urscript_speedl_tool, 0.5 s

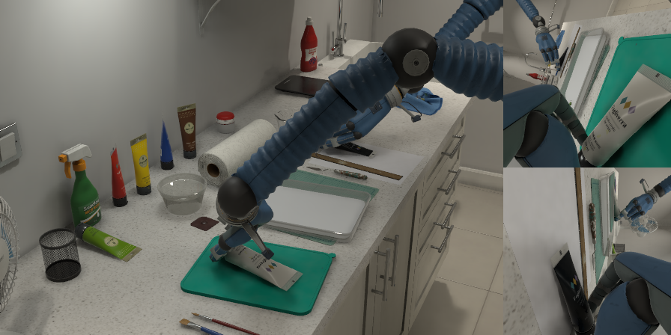R 226 909 1970, -72 58 38, -47 0 -88, 28, tips 27 37 198, 27 113 200, 11 70 119, -18 64 107. L -80 893 1345, -48 82 31, -54 0 -84, 31, tips 27 -35 198, 27 -113 200, 11 -71 105, -19 -67 94. Camera 938, -1 45 89, 100 2 0

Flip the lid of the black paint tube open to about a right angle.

speedl(in_tool([0.000, 0.001, 0.000, 0.00, 0.00, 0.00]), a=5) # right
rq_move(209) # right
set_thumb([0.000, 0.000, 0.000]) # right
set_index([0.000, 0.000, 0.000]) # right
set_middle([0.000, 0.000, 0.000]) # right
set_ring([0.000, 0.000, 0.000]) # right
speedl(in_tool([0.001, 0.000, -0.001, 0.00, 0.00, 0.00]), a=5) # left
rq_move(194) # left
set_thumb([-0.002, -0.005, 0.000]) # left
set_index([0.000, 0.000, 0.000]) # left
set_middle([0.000, 0.001, 0.018]) # left
set_ring([0.000, 0.004, 0.015]) # left
